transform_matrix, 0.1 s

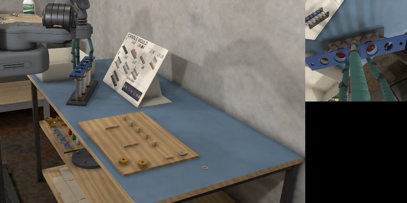R 418 331 148, 0 0 -100, -4 -100 0, 76. Base. Camera -215 -1425 693, 48 80 -37, 87 -50 5
matrix: 0.999 -0.037 -0.004 0.418 -0.037 -0.999 -0.002 0.331 -0.004 0.002 -1.000 0.148; gripper: 0.076
base: 0.000 0.000 0.000

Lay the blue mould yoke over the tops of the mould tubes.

matrix: 0.999 -0.036 -0.003 0.418 -0.036 -0.999 -0.002 0.331 -0.003 0.002 -1.000 0.146; gripper: 0.066
